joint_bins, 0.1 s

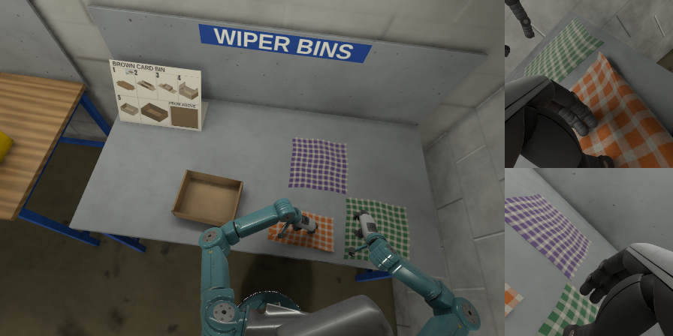R joints 61 51 -61 130 26 -81 65, 505 -182 943, 21 2 -98, 97 8 21, 39, tips 15 20 124, 21 74 126, 4 74 125. L joints 57 23 -59 95 70 -67 -29, 464 9 841, 1 -2 -100, -11 99 -2, 37, tips 15 -21 124, 21 -73 125, 4 -73 125. Torso joints 279. Base. Camera 141 211 1978, 44 6 -90, 22 -98 5

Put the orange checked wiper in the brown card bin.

128 128 128 128 128 128 128 105 128 128 128 128 128 128 128 128 128 127 128 128 127 128 129 127 98 128 128 128 128 128 128 128 128 128 128 128 128 128
